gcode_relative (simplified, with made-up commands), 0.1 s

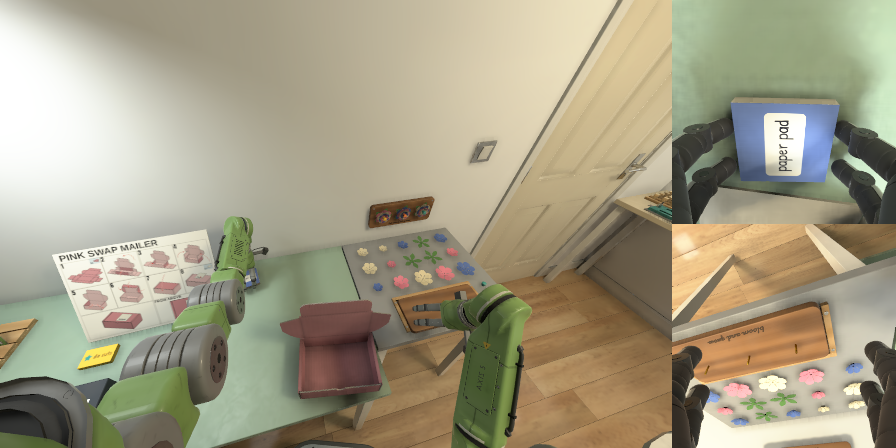R 445 -279 148, 41 0 -91, 0 100 0, 126, tips 18 -75 147, 18 74 147, -18 74 146, -18 -74 147. L 629 394 18, -7 12 -99, -87 -49 1, 80, tips 19 47 147, 18 -48 146, -18 -49 147, -18 50 147. Base. Camera 118 6 767, 75 5 -66, 6 -100 0

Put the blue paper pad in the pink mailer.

T2 G91 G1 X0.0 Y0.0 Z0.0 A0.0 B0.0 C0.0 S75.9
T2 M100 (thumb) 0.0 6.5 0.0
T2 M100 (index) 0.0 3.5 0.0
T2 M100 (ring) 0.0 3.2 0.0
